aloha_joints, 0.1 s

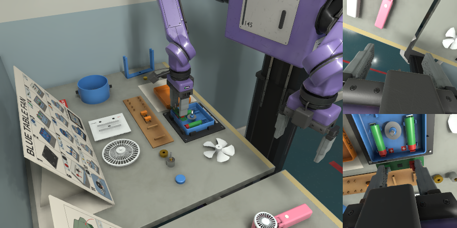R joints 121 13 39 109 -53 -51 -83, 432 -75 91, 1 0 -100, 21 98 0, 54. L joints 163 17 -9 123 -10 -46 16, 410 334 207, 0 0 -100, 0 -100 0, 94. Torso joints 786. Base. Camera 950 517 668, -50 -61 -61, -77 63 0
[2.852, 0.302, -0.156, 2.147, -0.173, -0.805, 0.272, 1.00, 2.120, 0.233, 0.687, 1.908, -0.929, -0.890, -1.441, 0.58, 0.786, 0.000, 0.000, 0.000]

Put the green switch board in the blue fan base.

[2.853, 0.302, -0.157, 2.147, -0.174, -0.804, 0.272, 1.00, 2.207, 0.179, 0.691, 2.090, -0.994, -0.804, -1.275, 0.47, 0.785, 0.000, 0.000, 0.000]
